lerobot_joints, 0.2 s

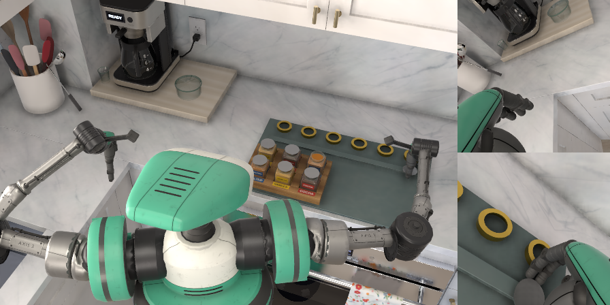R joints -23 80 35 72 76 -56 8, 436 -705 27, 0 1 -100, 87 -49 0, 44, tips 15 17 124, 24 75 125, 6 76 125, -10 40 66, -21 39 59. L joints 111 78 -71 135 85 -92 57, 392 228 222, 0 0 -100, -100 0 0, 96, tips 15 12 123, 21 -106 124, 4 -106 125, -13 -107 122, -28 -104 102. Torso joints 252. Base. Camera -659 -8 1258, 71 -7 -70, -11 -99 -2
{"right_j1.pos": -23.0, "right_j2.pos": 80.0, "right_j3.pos": 35.3, "right_j4.pos": 72.4, "right_j5.pos": 75.9, "right_j6.pos": -55.6, "right_j7.pos": 7.8, "right_grip.pos": 46, "right_thumb_x.pos": 14.7, "right_thumb_y.pos": 16.7, "right_thumb_z.pos": 124.3, "right_index_x.pos": 23.7, "right_index_y.pos": 75.2, "right_index_z.pos": 125.5, "right_middle_x.pos": 6.0, "right_middle_y.pos": 76.0, "right_middle_z.pos": 125.3, "right_ring_x.pos": -9.8, "right_ring_y.pos": 39.9, "right_ring_z.pos": 65.8, "right_little_x.pos": -21.4, "right_little_y.pos": 39.3, "right_little_z.pos": 59.4, "left_j1.pos": 111.4, "left_j2.pos": 77.6, "left_j3.pos": -70.5, "left_j4.pos": 135.1, "left_j5.pos": 85.1, "left_j6.pos": -91.7, "left_j7.pos": 56.7, "left_grip.pos": 100, "left_thumb_x.pos": 15.1, "left_thumb_y.pos": 12.0, "left_thumb_z.pos": 123.1, "left_index_x.pos": 21.1, "left_index_y.pos": -105.7, "left_index_z.pos": 124.2, "left_middle_x.pos": 4.0, "left_middle_y.pos": -106.2, "left_middle_z.pos": 125.3, "left_ring_x.pos": -12.5, "left_ring_y.pos": -106.9, "left_ring_z.pos": 121.6, "left_little_x.pos": -28.1, "left_little_y.pos": -104.4, "left_little_z.pos": 102.2, "t1.pos": 251.7, "forward.pos": 0.0, "left.pos": 0.0, "turn_left.pos": 0.0}

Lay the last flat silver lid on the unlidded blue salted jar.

{"right_j1.pos": -22.4, "right_j2.pos": 79.8, "right_j3.pos": 38.0, "right_j4.pos": 73.8, "right_j5.pos": 74.3, "right_j6.pos": -59.0, "right_j7.pos": 8.4, "right_grip.pos": 43, "right_thumb_x.pos": 14.7, "right_thumb_y.pos": 18.7, "right_thumb_z.pos": 124.3, "right_index_x.pos": 23.7, "right_index_y.pos": 74.2, "right_index_z.pos": 125.5, "right_middle_x.pos": 6.0, "right_middle_y.pos": 74.0, "right_middle_z.pos": 125.3, "right_ring_x.pos": -9.8, "right_ring_y.pos": 39.9, "right_ring_z.pos": 64.9, "right_little_x.pos": -21.4, "right_little_y.pos": 39.3, "right_little_z.pos": 58.6, "left_j1.pos": 111.4, "left_j2.pos": 77.7, "left_j3.pos": -70.5, "left_j4.pos": 135.1, "left_j5.pos": 85.1, "left_j6.pos": -91.6, "left_j7.pos": 56.6, "left_grip.pos": 100, "left_thumb_x.pos": 15.1, "left_thumb_y.pos": 12.0, "left_thumb_z.pos": 123.1, "left_index_x.pos": 21.1, "left_index_y.pos": -105.7, "left_index_z.pos": 124.2, "left_middle_x.pos": 4.0, "left_middle_y.pos": -106.2, "left_middle_z.pos": 125.3, "left_ring_x.pos": -12.5, "left_ring_y.pos": -106.9, "left_ring_z.pos": 121.6, "left_little_x.pos": -28.1, "left_little_y.pos": -104.4, "left_little_z.pos": 102.2, "t1.pos": 251.7, "forward.pos": 0.0, "left.pos": 0.0, "turn_left.pos": 0.0}
